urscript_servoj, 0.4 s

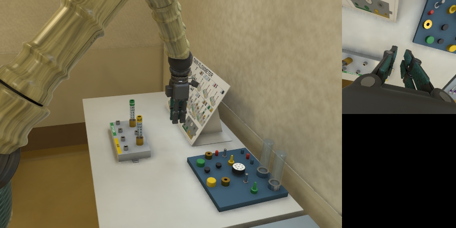R joints 136 8 14 97 -22 -43 57, 788 -169 172, 0 0 -100, -58 -81 0, 20. Torso joints 691. Base. Camera -102 -822 743, 71 54 -45, 62 -78 3
servoj([2.3669, 0.1357, 0.2371, 1.6850, -0.3860, -0.7502, 0.9922])
rq_move(210)
set_torso([0.691])
set_base([0.000, 0.000, 0.0000])

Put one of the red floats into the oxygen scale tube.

servoj([2.2704, 0.2528, 0.2262, 1.5342, -0.4731, -0.8141, 0.7572])
set_base([0.000, 0.000, -0.0002])
